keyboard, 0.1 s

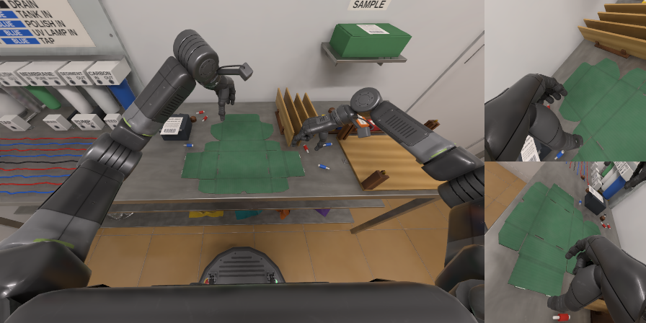R 242 464 414, -6 100 1, -99 -6 15, 50, tips 15 2 124, 15 90 124, 6 44 74, -10 40 66, -22 39 60. L -52 336 470, 0 100 0, -26 0 -96, 74, tips 15 -2 124, 21 -91 126, 4 -92 125, -12 -92 122, -28 -94 107. Base. Head -1 51. Camera 573, 0 81 59, 100 0 0

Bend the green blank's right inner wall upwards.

R> f7 x15 thumb 1 4 -7 index 1 -4 -5 L> d1 f10 s4 e4 x7 thumb 0 -4 0 middle 0 -2 0 ring 0 1 0 little 0 2 0
